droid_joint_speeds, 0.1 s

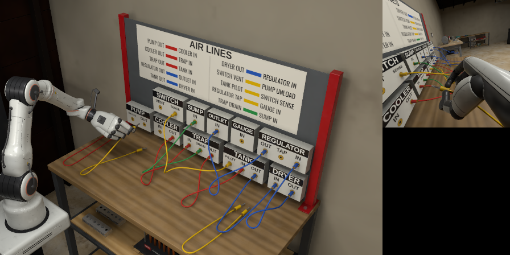R joints -24 18 114 -100 90 157, 650 -23 184, 68 -36 -63, -30 -93 22, 0, tips 25 52 154, 26 81 156, 9 64 89, -15 60 79, -31 59 72. Torso joints 439. Base. Camera -499 -1284 1251, 67 53 -53, 62 -78 0

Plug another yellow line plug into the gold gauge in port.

[-0.33, -0.20, 0.17, -0.85, 0.96, -0.18, 1.00, -0.001, 0.012, -0.011, 0.001, -0.011, -0.011, 0.000, 0.000, 0.000, 0.000, 0.000, 0.000, 0.000, 0.000, 0.000, 0.000, 0.000, 0.000, 0.00]
